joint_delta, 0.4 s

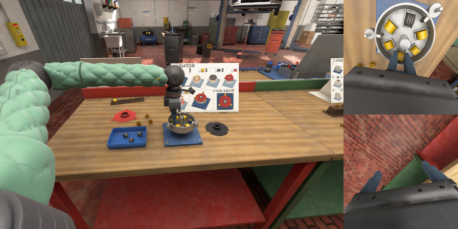R joints 115 78 -100 107 -81 102 -151, 660 -560 223, 0 0 -100, 0 100 0, 110. L joints 105 66 -104 119 -85 87 -2, 662 347 95, 0 0 -100, -81 -58 0, 17. Torso joints 623. Head 31 32. Camera 137 44 503, 72 43 -54, 51 -86 0

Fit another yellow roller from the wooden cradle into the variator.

L503498484500494487501483 E500500
